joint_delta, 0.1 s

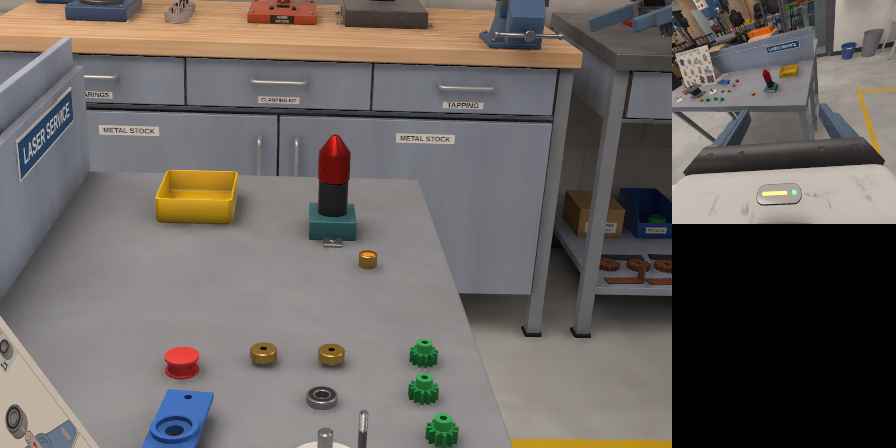R joints 110 19 129 68 84 40, 138 -383 241, 96 -7 -28, -11 -98 -16, 99. Torso joints 525. Camera 1102 703 453, -40 -84 -37, -91 42 4

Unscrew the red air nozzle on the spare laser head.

R386536410404479679496
